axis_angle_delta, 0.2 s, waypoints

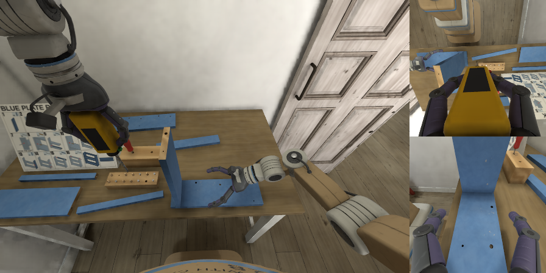R 372 -35 70, 1 85 -53, 100 -1 1, 122, tips 0 -69 146, 0 69 146. L 331 200 400, -3 0 -100, 0 100 0, 35, tips 0 26 145, 0 -26 146. Base. Camera 95 -3 674, 66 -2 -75, -4 -100 0

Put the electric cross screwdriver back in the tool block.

right position: 0.1 0.1 -0.1; gripper: 12.2; thumb: 0.0 -0.1 0.0; index: 0.0 0.0 0.0
left position: 0.0 0.0 0.1; rotation: -0.56 -0.83 0.00 0.1; gripper: 2.0; thumb: 0.0 -3.7 -1.9; index: 0.0 5.2 -3.1
base: 0.0 0.0 0.0
